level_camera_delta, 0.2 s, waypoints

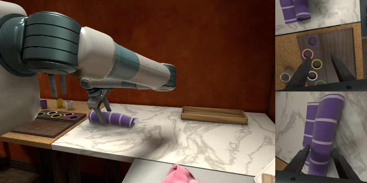R -185 372 946, 16 87 47, -27 50 -82, 68. L -438 250 983, 0 100 0, -31 0 -95, 60. Base. Camera 422, -1 25 97, 100 4 0

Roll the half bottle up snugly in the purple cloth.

R503513506500500500495 L500500500 B500500500
